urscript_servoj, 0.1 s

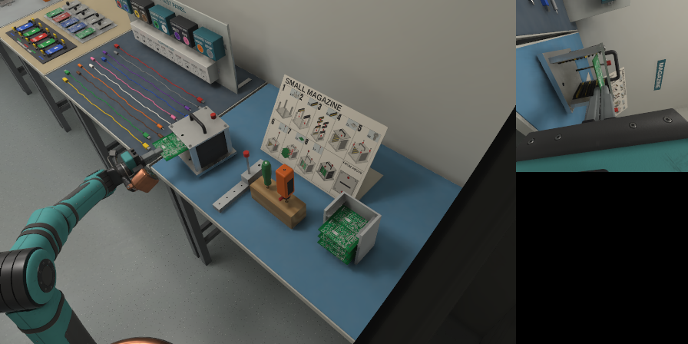R joints -45 4 120 71 -66 39, 680 344 131, 97 -26 0, 0 1 100, 0. Base. Camera 174 -600 1142, 47 45 -76, 61 -78 -8
servoj([-0.7823, 0.0764, 2.1024, 1.2472, -1.1461, 0.6751])
rq_move(254)
set_base([0.000, 0.000, 0.0000])

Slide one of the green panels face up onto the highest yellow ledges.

servoj([-0.7783, 0.0770, 2.1021, 1.2429, -1.1434, 0.6771])
rq_move(255)
set_base([0.000, 0.000, -0.0001])
